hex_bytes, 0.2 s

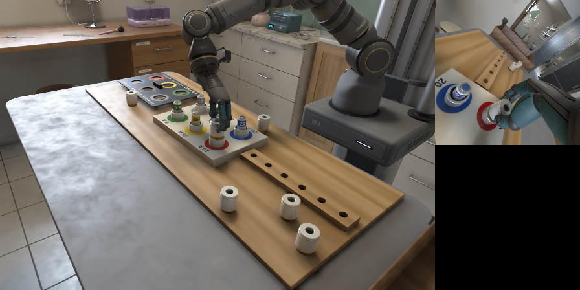R 15 320 625, 0 100 0, 42 0 -91, 26, tips 13 19 104, 21 57 105, 6 58 105. Base. Camera 408, 2 52 86, 100 -4 0

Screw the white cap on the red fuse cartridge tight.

8007FD805807801D40D9D800800800800800800800800800800800800
